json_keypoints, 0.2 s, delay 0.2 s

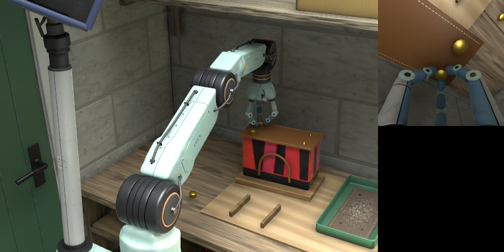R 671 75 203, 0 1 -100, -8 100 1, 21, tips 0 -19 146, 16 9 146, -16 9 145. Base. Camera -788 -693 990, 73 53 -44, 57 -82 -5
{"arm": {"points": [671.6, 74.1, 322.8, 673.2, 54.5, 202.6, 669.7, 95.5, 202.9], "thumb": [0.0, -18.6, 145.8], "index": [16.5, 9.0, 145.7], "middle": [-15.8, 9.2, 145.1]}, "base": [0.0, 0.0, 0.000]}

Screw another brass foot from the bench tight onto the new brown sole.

{"arm": {"points": [672.0, 74.4, 322.8, 661.4, 66.5, 202.8, 681.8, 83.6, 202.9], "thumb": [0.0, -7.9, 141.3], "index": [0.7, 0.8, 138.0], "middle": [-2.1, 1.3, 137.9]}, "base": [0.1, 0.0, 0.000]}
